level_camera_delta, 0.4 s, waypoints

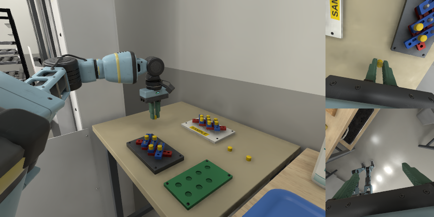R 102 91 -374, 0 100 0, 1 0 -100, 110. L -38 306 711, -1 100 1, -81 0 -59, 15. Base. Camera 388, -1 36 93, 100 2 0

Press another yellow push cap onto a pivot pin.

R500500500 L476500386498500500485
